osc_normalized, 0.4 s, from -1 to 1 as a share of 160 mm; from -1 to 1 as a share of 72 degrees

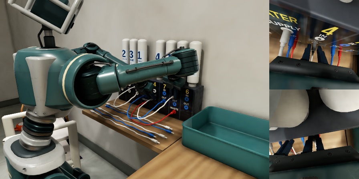R 594 -200 927, 35 17 -92, 0 -98 -18, 12. L 588 -51 878, 60 -8 -80, -1 -100 9, 22. Base. Camera -290 -740 1273, 69 66 -29, 69 -73 -1

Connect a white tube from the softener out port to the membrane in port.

[0.007, 0.000, -0.006, 0.000, 0.000, 0.000, 0.50, -0.001, 0.005, -0.002, 0.000, 0.000, 0.000, 0.60, 0.000, 0.000, 0.000]
